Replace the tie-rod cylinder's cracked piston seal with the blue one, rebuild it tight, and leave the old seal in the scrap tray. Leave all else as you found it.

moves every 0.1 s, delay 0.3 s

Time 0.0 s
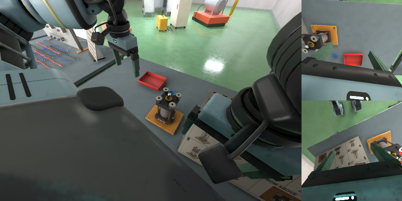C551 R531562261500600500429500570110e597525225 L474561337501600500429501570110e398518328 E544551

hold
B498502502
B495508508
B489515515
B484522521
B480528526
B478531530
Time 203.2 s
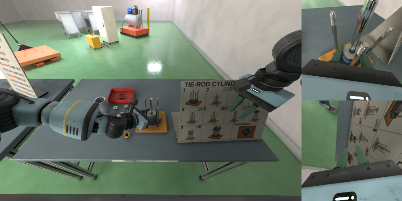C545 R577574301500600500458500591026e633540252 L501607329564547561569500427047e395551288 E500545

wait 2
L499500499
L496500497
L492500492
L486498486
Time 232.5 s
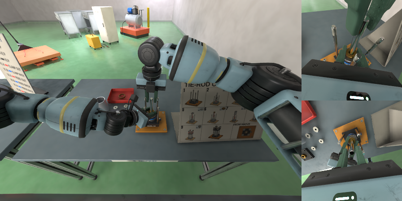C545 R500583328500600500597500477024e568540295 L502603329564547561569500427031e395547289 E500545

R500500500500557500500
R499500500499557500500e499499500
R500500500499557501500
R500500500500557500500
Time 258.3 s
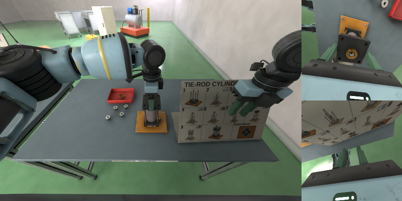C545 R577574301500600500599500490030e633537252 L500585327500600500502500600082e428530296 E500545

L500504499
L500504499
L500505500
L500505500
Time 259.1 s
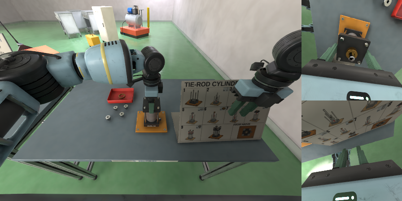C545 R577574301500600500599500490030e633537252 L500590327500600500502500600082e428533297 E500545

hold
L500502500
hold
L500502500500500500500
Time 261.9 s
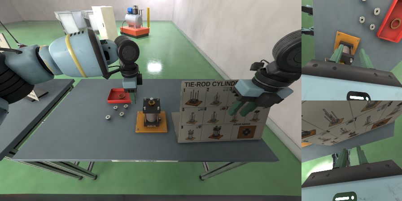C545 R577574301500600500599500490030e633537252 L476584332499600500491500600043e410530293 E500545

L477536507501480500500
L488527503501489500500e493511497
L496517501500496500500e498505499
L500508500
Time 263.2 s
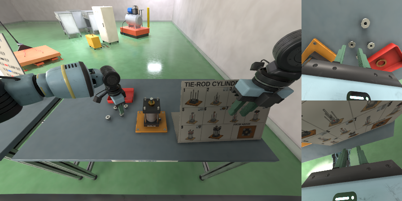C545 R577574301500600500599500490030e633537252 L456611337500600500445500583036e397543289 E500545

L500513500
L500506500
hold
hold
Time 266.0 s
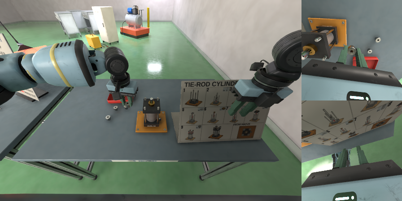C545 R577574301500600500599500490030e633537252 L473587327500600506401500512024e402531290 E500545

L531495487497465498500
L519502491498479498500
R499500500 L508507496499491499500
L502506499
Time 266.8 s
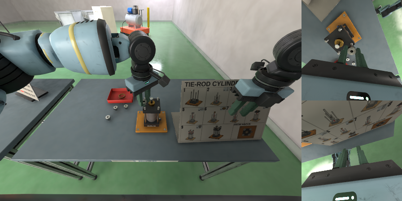C545 R577574300500600500599500490030e633537252 L491578319500600500424500435024e419522293 E500545

L500501500
L501503500
L501504499500499500500
L501505499500494500500
L501505500500487500500
L500504500500482500500
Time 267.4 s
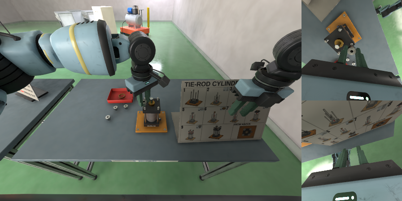C545 R577574300500600500599500490030e633537252 L492578319500600500424500435024e419522293 E500545

L500504500500481500500e501495499
L500504500500482500500
L500504500500482500500
L500505500500488500500
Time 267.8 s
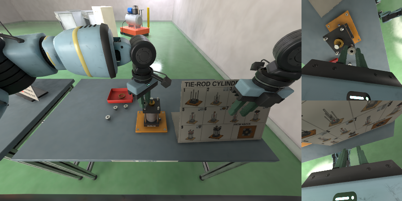C545 R577574300500600500599500490030e633537252 L492580319500600500433500426024e419522294 E500545

L500503500
L500504500500499500500
L500504500
L500503500
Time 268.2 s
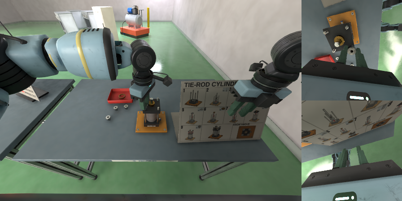C545 R577575301500600500599500490030e633538252 L492583319500600500456500410024e419522294 E500545

hold
hold
L500501500500525500500
L500501500500549500500
L500500501500559500500e498507502
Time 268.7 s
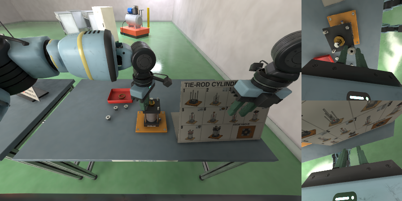C545 R577575301500600500599500490030e633538252 L492584320500600500457500410024e419523294 E500545

L500500501500560500500
L500501501500560500500
L501501501500560500500e500505501
L501501501500560500500
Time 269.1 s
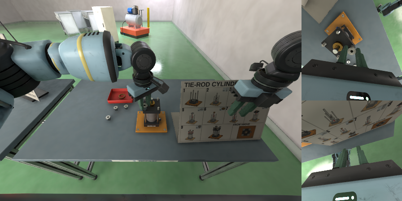C545 R577575301500600500599500490030e633538252 L492584319500600500422500438024e419525295 E500545

L501501501500560500500
L501501501500560500500
L502501501500560499500e500505501
L502501501500560499500
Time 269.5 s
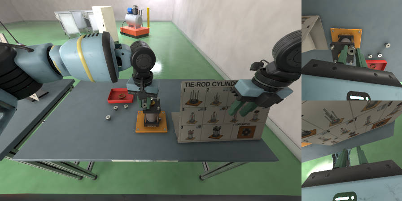C545 R577574301500600500599500490030e633537252 L492584319500600500405500532024e419528295 E500545

L502501500500560499500
L502501500500560499500e500506501
L502501500500560499500
L502501500500560499500
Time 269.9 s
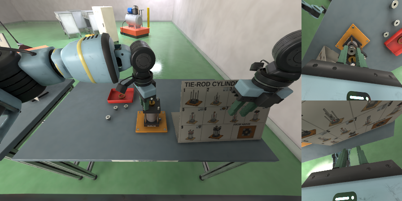C545 R577574301500600500599500490030e633537252 L492583319500600500465500594024e419531295 E500545

L502501499500560500500e502504501
L502501499500560500500
L502501499499561500500
L502501499499561500500e502504501
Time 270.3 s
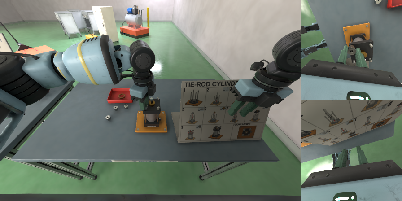C545 R577574301500600500599500490030e633537252 L492583319500600500550500587024e418534296 E500545

L502501499499560500500
L501501498500560500500
L501501498500556500500e499503500
L501501498499536500500
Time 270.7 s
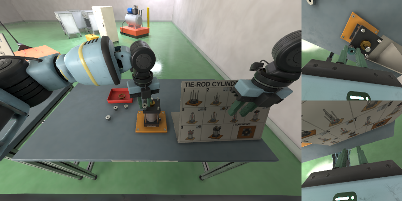C545 R577574301500600500599500490030e633537252 L492584320499600500599500516024e419535296 E500545

hold
hold
hold
L500500500500500500500
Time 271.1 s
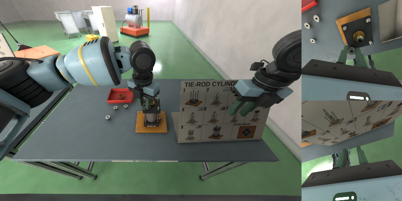C545 R577574301500600500599500490030e633537252 L492584320500600501584500445024e418536296 E500545

hold
hold
hold
L500500500500500500510
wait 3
L500500500500492500500
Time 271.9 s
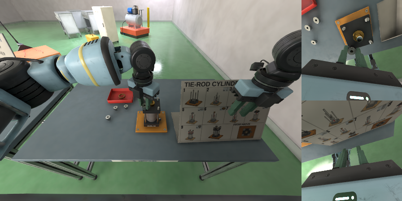C545 R577574301500600500599500490030e633537252 L492584320500600500583500444024e419536296 E500545

L500501499500469500500
L500501499499449500500e501497500
L500500499499442500500
L500500500500441500500
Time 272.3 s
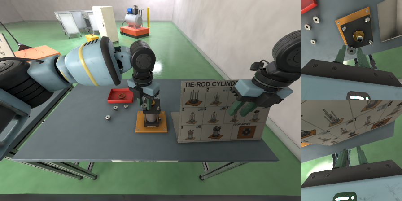C545 R577574301500600500599500490030e633537252 L492584320500600500585500448034e419536296 E500545

L500500500500441500500e499494499
L500500500500441500500
L500499500500441500500
L500500500500441500500e501497500
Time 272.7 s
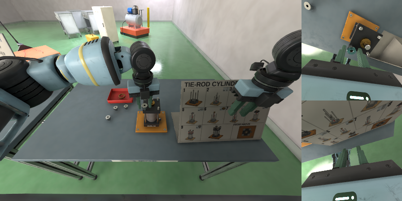C545 R577574301500600500599500490030e633537252 L492584319500600500597500526034e418536296 E500545

L500500500500441500500
L500500500500441500500e500493499
L500500500500441500500
L500499500500441500500
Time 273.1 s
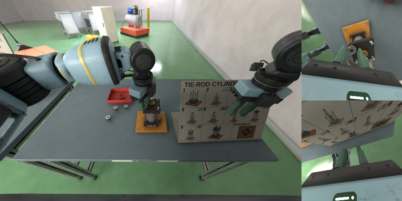C545 R577574301500600500599500490030e633537252 L492584319500600500541500591034e418534296 E500545

L500501500499441500500e500494499
L500500501500441500500
L500500500500441500500
L500500499500441500500e501493499
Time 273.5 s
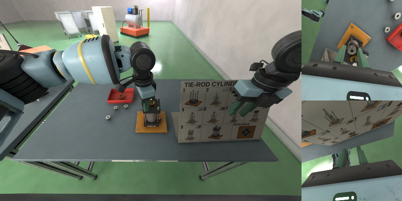C545 R577574301500600500599500490030e633537252 L492584319500600500456500590034e418532296 E500545

L500500500500440500500
L501499500500441499500
L500500500500441499500e501493499
L499500500500441500500
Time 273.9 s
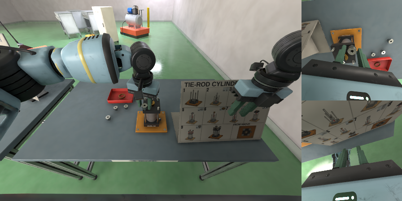C545 R577574301500600500599500490030e633537252 L492584319500600500403500522034e419529295 E500545

L500500500500441500500e502492499
L500500500500450500483
L500500501500473500500
L500500501500492500500
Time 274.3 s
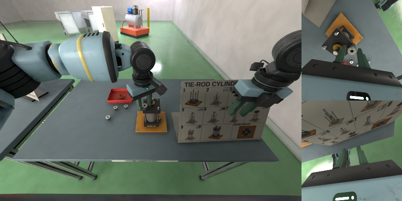C545 R577574301500600500599500490030e633537252 L492584319500600500421500438034e419526294 E500545

hold
L500500501500509500500
L500500501500532500500e499502501
L500500501500551500500
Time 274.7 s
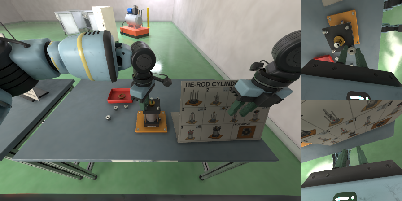C545 R577574301500600500599500490030e633537252 L492584319500600500457500410025e419524294 E500545

L500500501500559500500
L501500501500560500500e499506501
L501500501500560500500
L501500501500561500500
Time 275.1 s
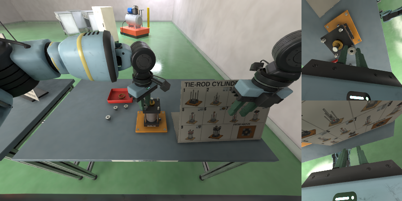C545 R577574301500600500599500490030e633537252 L492584319500600500425500434024e419525295 E500545

L501500501500561500500e499507501
L501500501500560500500
L501500501500560500500
L501500501500560500500e500506501
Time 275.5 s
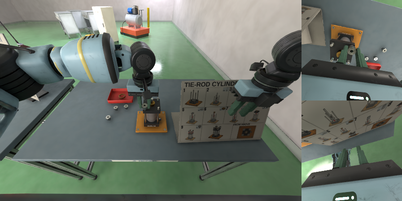C545 R577574301500600500599500490030e633537252 L492584319500600500401500517024e418529295 E500545

L501500501500560500500
L501500500500560500500e501505501
L501500500500561500500
L501500500500561500500e499503500
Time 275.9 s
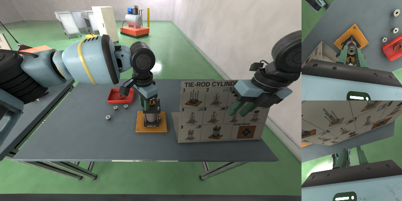C545 R577574301500600500599500490030e633537252 L492584319500600500451500587024e418532296 E500545

L501500500500560500500
L501500500500560500500
L501500500500560500500e499504500
L501500500500560500500
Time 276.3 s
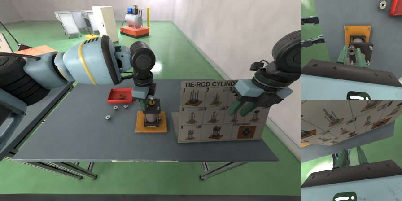C545 R577574301500600500599500490030e633537252 L492584319500600500536500593024e418533296 E500545

L501500500500559500500
L501500500500559500500e499502500
L501500500500559500500
L501500500500550500500
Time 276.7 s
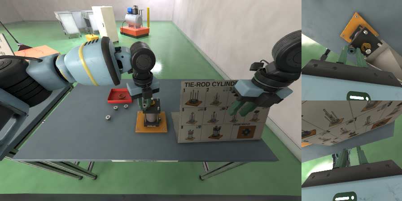C545 R577574301500600500599500490030e633537252 L492584320500600500595500530024e419536296 E500545

L500500500500528500500
hold
hold
L500500500500500500510
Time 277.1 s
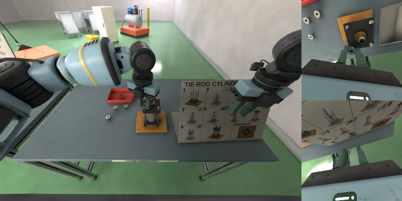C545 R577574301500600500599500490030e633537252 L492584319500600500586500450024e419537296 E500545

hold
hold
hold
L500500500500498500500
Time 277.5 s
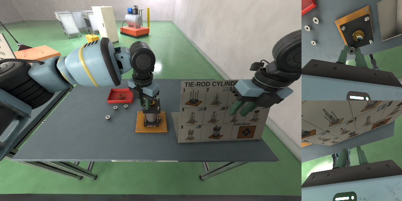C545 R577574301500600500599500490030e633537252 L492584319500600500582500443024e418537296 E500545

L500500500500480500500
L500500500500457500500e501496500
L500500500500444500500
L500500500500441500500e499494499
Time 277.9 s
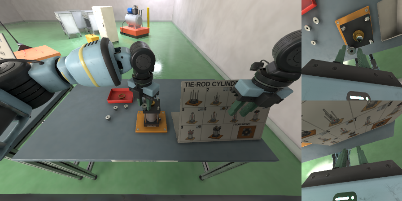C545 R577574301500600500599500490030e633537252 L492584319500600500583500444034e418537296 E500545

L500501500499441500500
L500500500500441500500
L500500500500441500500e499494499
L500499500500441500500
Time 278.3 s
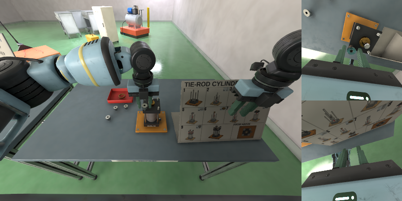C545 R577574301500600500599500490030e633537252 L492584319500600500599500515034e418536296 E500545

L500500500500440500500
L500501500500441500500e499495499
L500500500500441500500
L500499500500441500500
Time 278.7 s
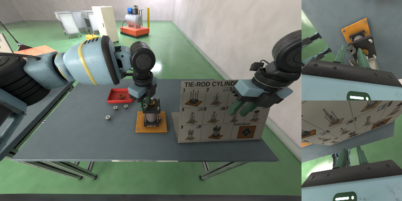C545 R577574301500600500599500490030e633537252 L492584320500600500551500586034e418534296 E500545

L500500500500441500500e500494499
L500500500500441500500
L500500500500441500500
L500500500500441499500e499495499
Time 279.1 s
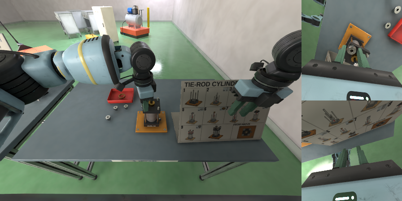C545 R577574301500600500599500490030e633537252 L492584319500600500466500594034e418532296 E500545

L500500500500441499500
L500500500500441500500e502492499
L500499500500441500500
L500499500500441500500e500491498
